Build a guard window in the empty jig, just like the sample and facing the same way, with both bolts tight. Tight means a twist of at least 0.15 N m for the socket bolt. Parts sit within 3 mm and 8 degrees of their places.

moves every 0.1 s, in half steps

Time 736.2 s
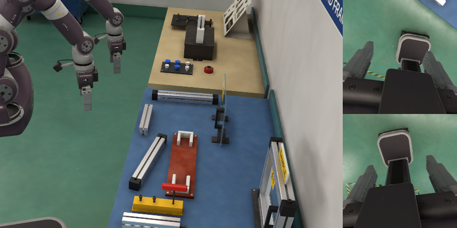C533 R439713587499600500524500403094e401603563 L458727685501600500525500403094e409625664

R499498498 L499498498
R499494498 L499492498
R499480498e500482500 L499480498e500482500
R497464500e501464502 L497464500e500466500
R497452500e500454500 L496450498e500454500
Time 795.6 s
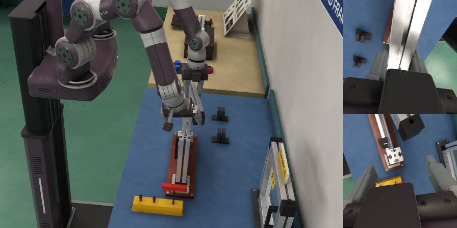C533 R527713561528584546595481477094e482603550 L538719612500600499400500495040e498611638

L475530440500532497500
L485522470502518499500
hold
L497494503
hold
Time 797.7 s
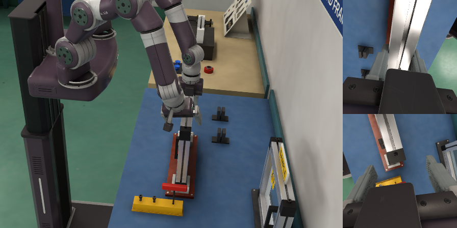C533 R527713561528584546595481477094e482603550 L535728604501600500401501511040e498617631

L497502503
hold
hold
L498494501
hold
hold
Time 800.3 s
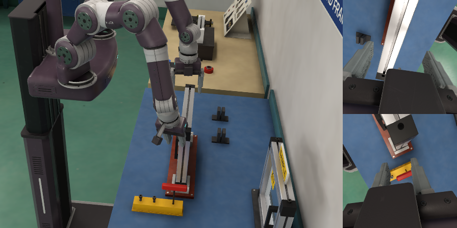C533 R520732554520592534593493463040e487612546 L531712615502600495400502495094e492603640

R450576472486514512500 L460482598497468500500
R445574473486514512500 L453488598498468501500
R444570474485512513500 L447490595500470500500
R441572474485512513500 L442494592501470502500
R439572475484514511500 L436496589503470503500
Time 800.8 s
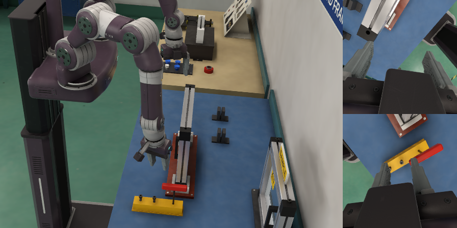C533 R506752546513597521588498453040e488626541 L519709640504600494406502467094e483594655

R439570478482514513500 L432498587503470503500
R441570480480514514500 L427496581503470503500
R445572482478514514500 L422496575502470506500
R460566487479514513500 L424496559504470507500
R475554492482512510500 L434496546505474509500
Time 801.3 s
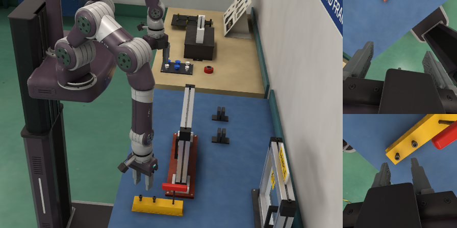C533 R493771542502600504582500443040e484643544 L500709658502600496418499443094e474588665

R489530496488508508500 L460496527504484507500
hold
R500500500
hold
hold
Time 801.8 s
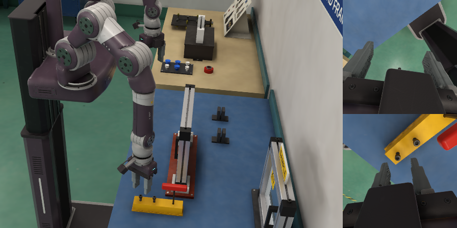C533 R492774541500600500581500441040e484647546 L497708660499600497421498439094e472587666

L496500501
R497514503500500500488
R494546505
R492556507501500502500
R495538504
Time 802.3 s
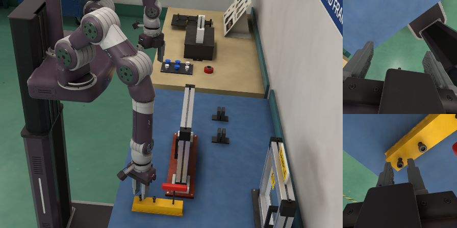C533 R491782542499600501581501441028e484654546 L497709660499600497421498439094e472587666

R498518501
hold
hold
hold
R498498501500500500472
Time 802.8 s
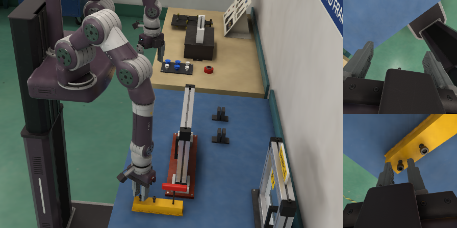C533 R491784542499600501581501441028e484657546 L497709660499600497421498439094e472587666

hold
hold
hold
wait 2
R498464501
R500430503497500500500
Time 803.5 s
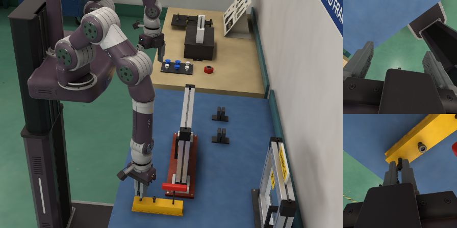C533 R491779542499600500581501441011e484654546 L497709660499600498421498439094e472587666

R499408517490502501500
R501404536481502503500
R505408559480496504500
R511418575484486506500
R515426582488480505500e518430582 Le498500501
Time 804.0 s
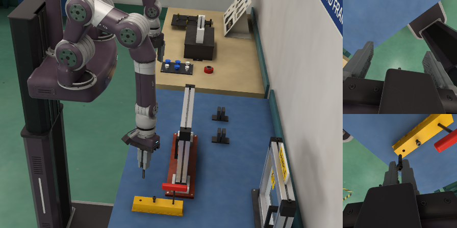C533 R493756555498599484584493446011e482632564 L497709660499600498421498439094e472587666

R519430584491478502500e519434581 L500498500e497500503
R523434585496478501500
R524436590496478501500
R527438590496480501500
R530438590497482500500
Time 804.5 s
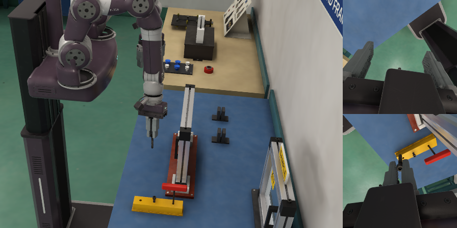C533 R501738577501597478593490463011e485615586 L497709660499600498421498439094e472587666

R533440590498486501500
R534442589500490500500
R536442588501492502500
R539442588503496500500
R540444590
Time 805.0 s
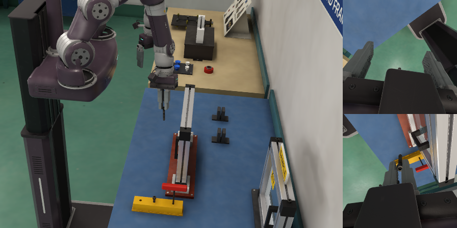C533 R510724598503597477595490470011e484603601 L497709660499600498421498439094e471587666

R543446590504502499500
R545446590506506500500
R549448587508508501500
R551452588508512501500
R557456588510516499500
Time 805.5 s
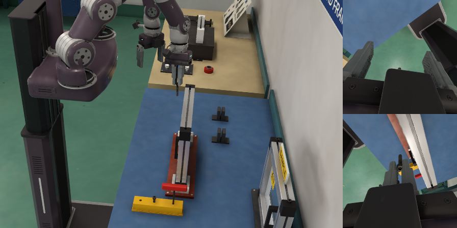C533 R524710624501598482592492463011e483602608 L497709661499600498421498439094e471587666

R561464590514520498500
R560478586518524500500
R549506569521528500500
R533528545521528500500
R518524521516518500500
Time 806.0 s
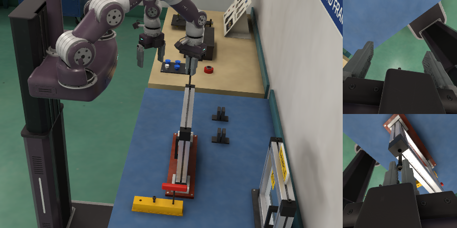C533 R537709641498600495583499444011e490611613 L497709661499600497421498439094e471587666

hold
R497498500504502499500
hold
hold
hold
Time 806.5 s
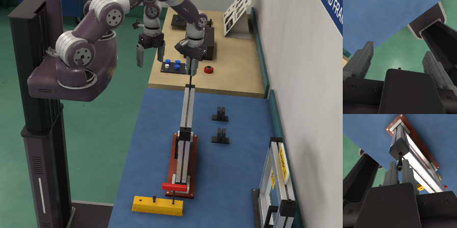C533 R537711642498600499581501441011e491612612 L497709661499600497421498439094e471587666

hold
R496498495
hold
R496498495
hold
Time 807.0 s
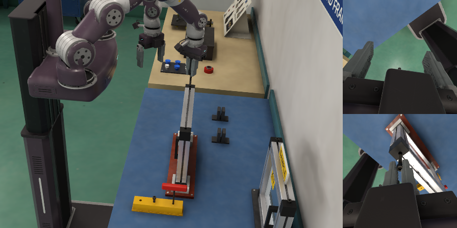C533 R537711642498600499581501441011e490612612 L497709661499600497421498439094e471587666

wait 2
R499500498
R499504498502500499500
R499508498503500497500
R499510498
R499510498
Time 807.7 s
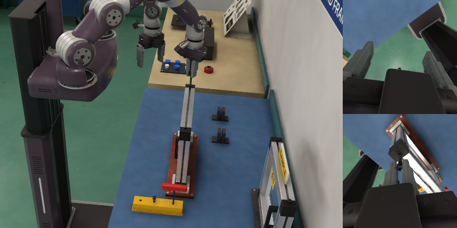C533 R537712642499600500581501441011e491612612 L497709661499600497421498439094e471587666

R499510498
R499510498
R497510500
R496510498
R496510498
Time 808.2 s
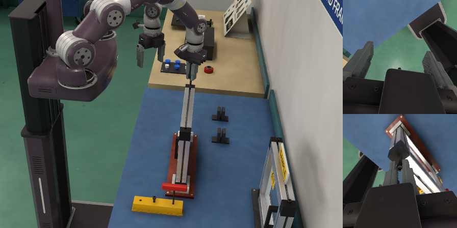C533 R537716642499600500581501441011e492614613 L497709661499600497421498439094e471587666

R497510497
R499510498
R499508498
R499508498
R499510498
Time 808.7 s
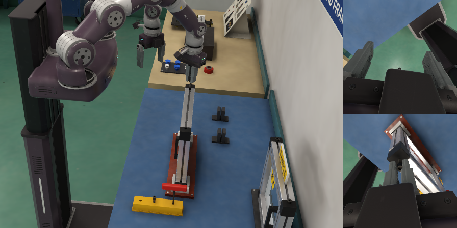C533 R538719642499600500581501441011e493616613 L497709661499600497421498439094e471587666

R497510500
R496510498
R497510497
R497510497
R499510498
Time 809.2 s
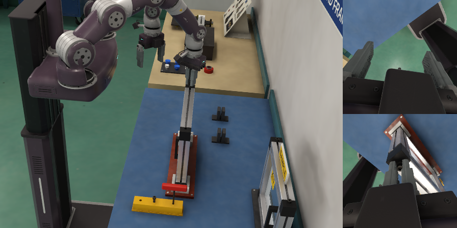C533 R537722642499600500581501441011e494618614 L497709661499600497421498439094e471587666

R497508500
R497504500
hold
R497502497
hold
R499498498
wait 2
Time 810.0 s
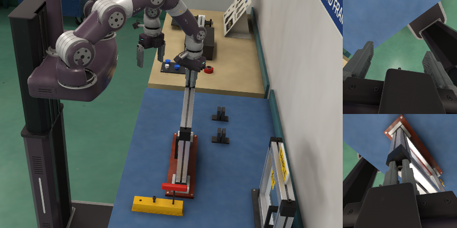C533 R538723642499600500581501441011e494619614 L497709661499600497421498439094e471587666

hold
R497498500500500500521
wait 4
R497498497
hold
hold
R492462494501502504508
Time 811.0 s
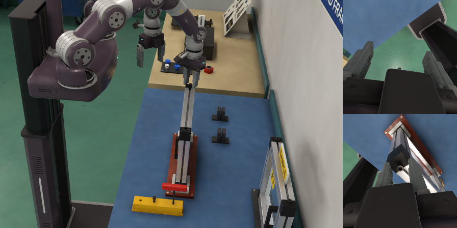C533 R538723642499600500581501441032e494619614 L497709661499600497421498439094e471587666

R481428484502504511500
R460422463503508516500
R442434442503512519500
R433450425503516519500
R430464418502518517500
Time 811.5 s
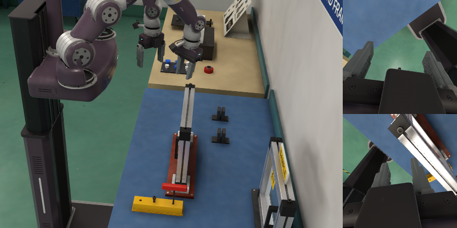C533 R529708633488599503576511435040e488604604 L497709661499600497421498439094e471587666

R432478411499520514500
R433488407496522511500 L502498499500498500460
R436500407497524508500 L518496490502484499460
R441510406497526508500 L541492481502470499460
R446520404495528507500 L569488467503464500477
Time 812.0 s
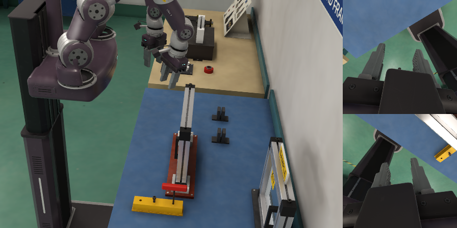C533 R512704610480598506560517422040e480595591 L500708659500600498426498433054e473587665

R452526404495530504500 L591488459503464500500
R458536405495532504500 L600490454502466499500
R461544405494534502500 L600496454502468499500
R468550407493534501500 L600506454502468499500
R473556410493534501500 L594516456500466497500
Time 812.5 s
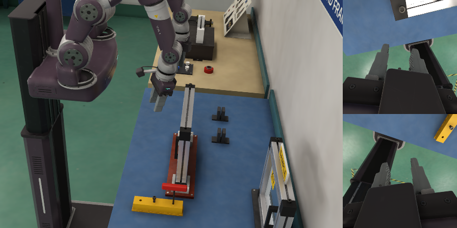C533 R501715583480597510531516406040e482596577 L527707647499600500453500412040e487594659

R480564415494534500500 L569534470500466497500
R484568416493532498500 L543546482500470497500
R489572420492528497500 L519534492499482498500
R493578424490526495500
R500582429490524495500
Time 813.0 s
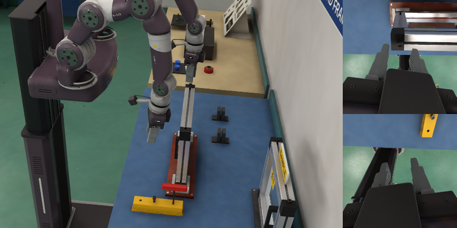C533 R498732563483598511507512401040e491609560 L538714642499600500472500404040e497603655

R505584432490520495500
R511588436491516492500
R515592440489514491500
R518594448490510488500
R519594455490506488500
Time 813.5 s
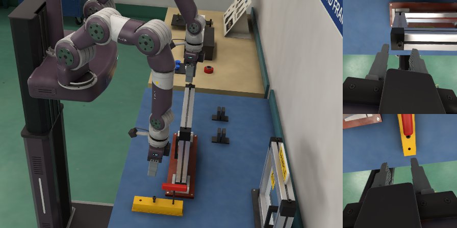C533 R501755546490599506491506401040e498631546 L538714642500600500472500404040e497603655

R515586466490504485500
R513574478490502485500e519572479 Le500502497
R508544491494500490500e515544487
R502516499
hold
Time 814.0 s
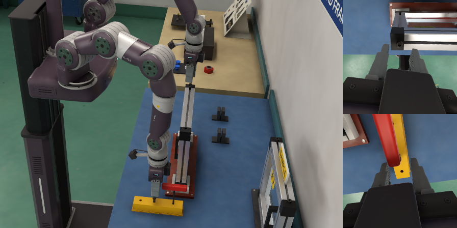C533 R505774539499600500489500401040e501646541 L538714642500600500472500404040e496603655

hold
hold
hold
hold
R498498504
L498498501
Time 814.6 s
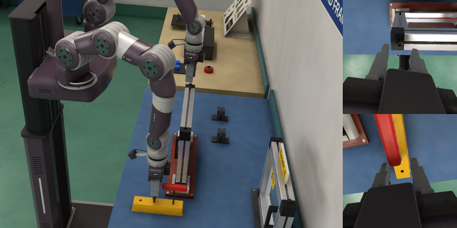C533 R504774540500600500489500401040e501646541 L538714642500600500472500404040e496603655

hold
R498498501
L497500500
R497516503500500500488
R494546505
R492554507
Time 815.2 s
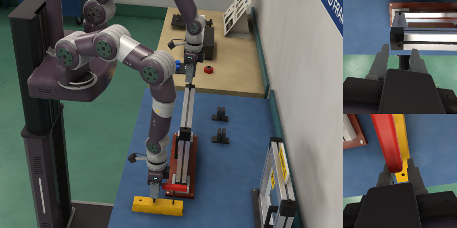C533 R504780540499600500489500401028e501651541 L538714642500600500472500404040e496603655

R495538504
R498518501
hold
hold
R497498503500500500472
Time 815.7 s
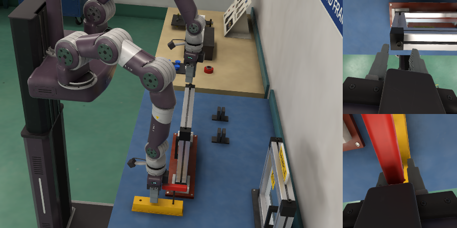C533 R503784541500600500489500401028e502656541 L538714642500600500472500404040e496603655

hold
hold
hold
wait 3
R500498500e494502502
Re485502507 Le502502499
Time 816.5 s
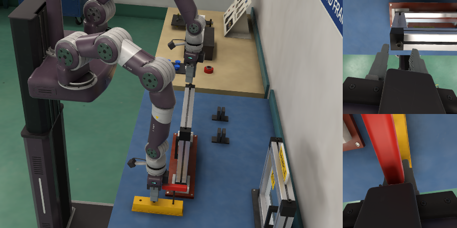C533 R504784540499600500489500401011e501656542 L538714642500600500472500404040e496603655

Re484502509
R497486503 L497498503502482499500
R497458503e488462508 L497498503502440499500
R495436504503496503500e487440509 L498498501500404500500e504496499
R489428512509484513500e495436507 L500498503500388500500e504500502
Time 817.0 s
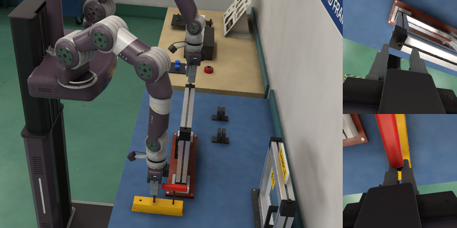C533 R503775541498600501492501400011e497649544 L538714642500600500521500402040e497602655

R479430528518470521500e502442506 L498500504500386500500e500504503
R474428546528464523500 L498498501502388499500
R470426560533460520500 L498498501502388499500
R472420569534458513500 L498498501502388499500
R479416571534458505500 L497498503500388500500
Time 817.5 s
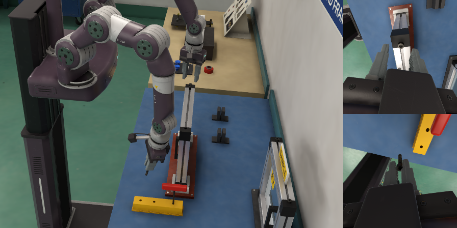C533 R497755554479596521524526406011e496633547 L538714642500600501595501469040e497603655

R490412569533458501500 L497498503499388498500
R504408563529456497500 L497498503500388497500
R516406555525454492500 L498498501502386499500
R526408546519454489500 L498498501500388500500
R537408534514452488500 L498498501500388500500
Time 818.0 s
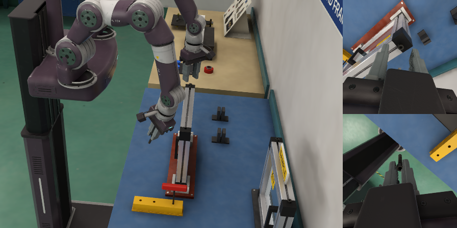C533 R501731568474592530560540431011e491615557 L538714642500600500575500566040e497603655

R548410525508452485500 L498506501502404499486
R558416516503452482500 L500526500502446499500
R566422509496452480500 L503536500500484497500
R574432500490454477500 L501532502
R574444494486456475500 L498520501
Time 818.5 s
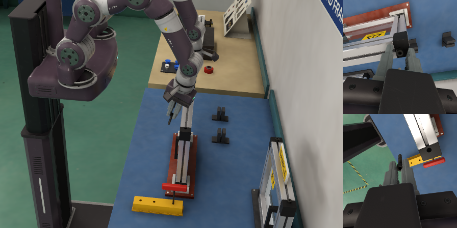C533 R516713570479596520588527460011e486602567 L539721642501600500549499587026e499607654

R565464489484458472500
R551484488481462472500
R533504490484470475500
R519514494487478479500
R509510498492488488500
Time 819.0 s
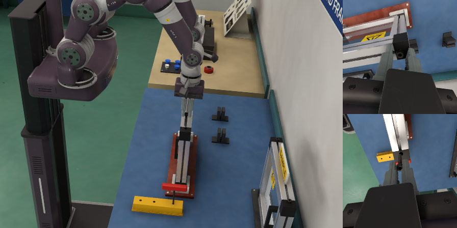C533 R529710568499600501599501489011e484600572 L539722642501600500549499587026e500608654

hold
hold
hold
hold
R497504500502500499500
R497508500
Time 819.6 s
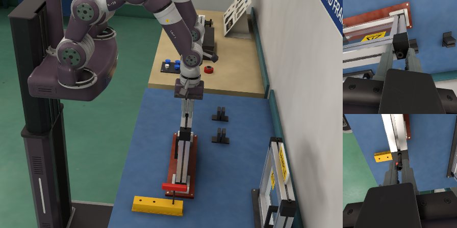C533 R529711567500600501599500489011e484600572 L539722642501600500549499587026e500608654

R497510500
R498510501
R498510501
R498510501
R497510500
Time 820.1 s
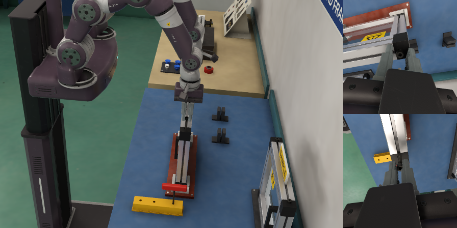C533 R529715567500600501599500489011e486602572 L539722642501600500549499587026e500608654

R497510500
R497510500
R497510503
R497510503
R498508501
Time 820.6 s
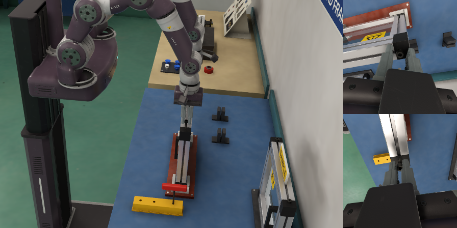C533 R529718567500600501599500489011e487604571 L539722642501600500549499587026e500608654

R498508501
R497510500
R497510500
R498510501
R498510501
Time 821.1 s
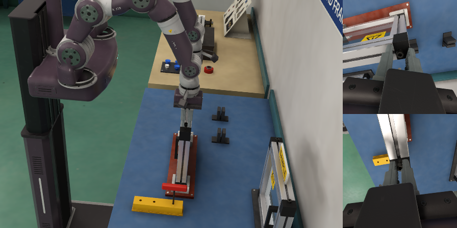C533 R529721567500600501599500489011e489606571 L539722642501600500549499587026e500608654

R498510501
R498508501
R497508500
R497506500
hold
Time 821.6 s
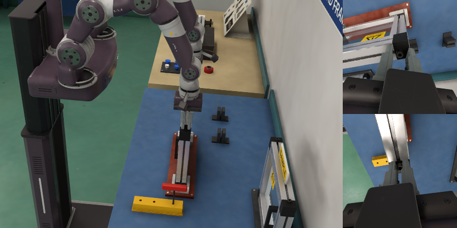C533 R529723567500600501599500489011e490607571 L539722642501600500549499587026e500608654

hold
L500498500500500500474
R497502500500508500500 L500498500498506501500
R497502500501546502500 L500498500498546501500
R497502500501588502500 L498498501499588498500
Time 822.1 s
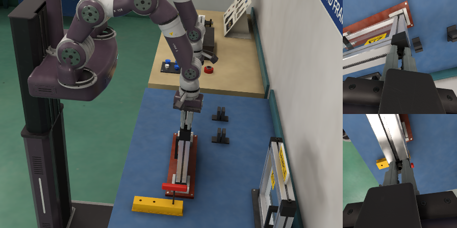C533 R529723567500600502595501468011e490607571 L539722642501600500567500574012e500608654

R496502501501608502500 L497498500499610498500
R496502501501612502500 L497498500500614500500
R496502501501612502500 L500498500500614500500
R496502501503612503500 L500498500500612500500
R496502501503612503500 L498498501500612500500
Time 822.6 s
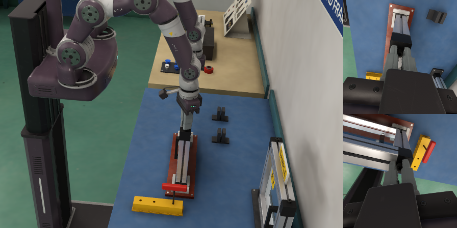C533 R529723568500600502522501402011e490607571 L539722642501600500598499480012e500608654

R497502500503614503500 L497498500499614498500
R497502500503614503500 L497498500499614498500
R497502500503612503500 L500498500500612500500
R497502500501612502500 L500498500500614500500
R497502500501612502500 L498498501500614500500
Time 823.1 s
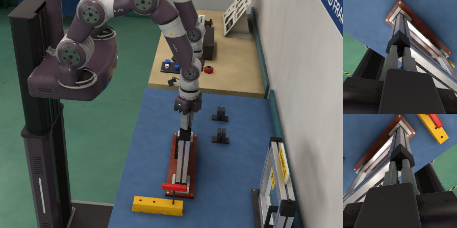C533 R529723568500600502428501431011e490607571 L539722642500600499531499405012e500608654

R496502501501614502500 L497498500499612498500
R496500501500614503500 L497498500499612498500
R497500500500612503500 L498498501500614500500
R497500500503612503500 L498496501500614500500
R494500500501612502500 L497496500499612498500
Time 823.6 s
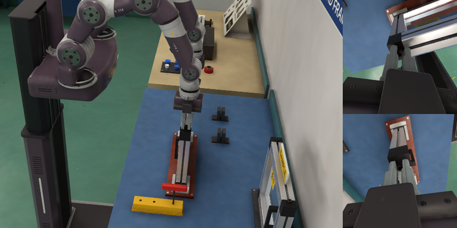C533 R529723568500600502404499528011e491607571 L539722642500600499433500425012e500608654

R494500500500612503500 L497496500500612497500
R496500501500610503500 L497496500502614499500
R497500500501610502500 L500496500500614500500
R496500501501612502500 L498496501500614500500
R496500501503604503510 L497496500499614498500
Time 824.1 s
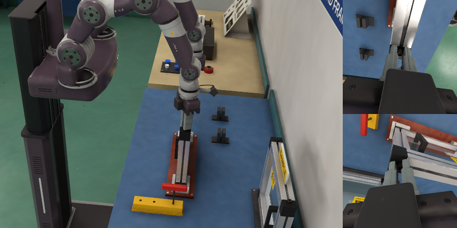C533 R529723567500600501464499593011e490607571 L539722642500600499401500510012e500608654

R497500500501564502500 L497496500500612497500
R497500500501516502500 L497496500500612497500
R498498501500458500500 L498496501499614498500
R498498501499412498500 L500496500500614500500
R497498500499390498500 L499496498499612498500
